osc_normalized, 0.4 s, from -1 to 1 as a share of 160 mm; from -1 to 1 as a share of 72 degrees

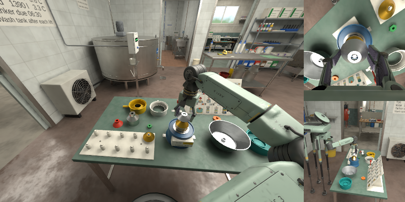R 668 -149 188, 0 0 -100, 58 82 0, 74. Base. Camera 244 5 587, 81 5 -58, 6 -100 0

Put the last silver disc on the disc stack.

[0.007, -0.003, -0.076, 0.000, 0.000, 0.000, -0.14, 0.000, 0.000, 0.000]
